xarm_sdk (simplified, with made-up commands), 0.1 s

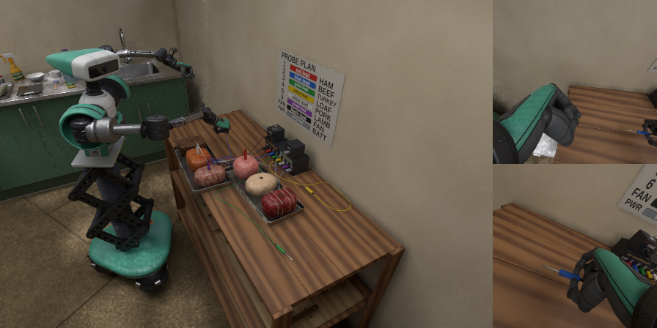R 622 131 73, 0 28 -96, 96 27 7, 0, tips 18 35 106, 20 56 107, 7 44 64, -10 41 57, -22 41 52. L 466 392 301, 39 -44 -81, -71 -70 4, 0, tips 21 -44 80, 17 -47 124, 6 -43 74, -10 -40 66, -22 -38 60. Base. Camera 565 -1378 905, 10 81 -57, 99 -13 0
right.set_servo_cartesian([622.3, 131.4, 73.4, 175.5, -15.7, 106.8])
right.set_gripper_position(1)
right.move_thumb(18.2, 34.9, 105.7)
right.move_index(19.5, 56.4, 107.5)
right.move_middle(6.7, 43.7, 64.2)
right.move_ring(-9.9, 40.8, 57.3)
right.move_little(-21.7, 40.8, 52.3)
left.set_servo_cartesian([466.2, 392.0, 301.5, 177.3, -35.8, -43.6])
left.set_gripper_position(0)
left.move_thumb(20.9, -44.4, 80.1)
left.move_index(17.3, -47.1, 124.3)
left.move_middle(6.3, -43.4, 74.1)
left.move_ring(-10.0, -40.4, 66.3)
left.move_little(-22.0, -38.5, 59.6)
base.move(0.0, 0.0, 0.0)

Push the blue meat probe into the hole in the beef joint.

right.set_servo_cartesian([625.4, 131.9, 96.7, 172.4, -7.5, 111.9])
right.set_gripper_position(0)
right.move_thumb(18.9, 45.0, 99.8)
right.move_index(20.5, 46.3, 101.5)
right.move_middle(6.7, 44.7, 62.7)
right.move_ring(-9.9, 41.7, 55.8)
right.move_little(-21.6, 41.5, 51.0)
left.set_servo_cartesian([466.8, 392.4, 300.8, 177.2, -35.9, -43.6])
left.move_thumb(20.9, -44.5, 80.0)
left.move_index(17.0, -48.1, 124.9)
left.move_middle(6.5, -43.2, 74.0)
left.move_ring(-10.2, -40.7, 66.5)
left.move_little(-21.9, -38.5, 59.5)
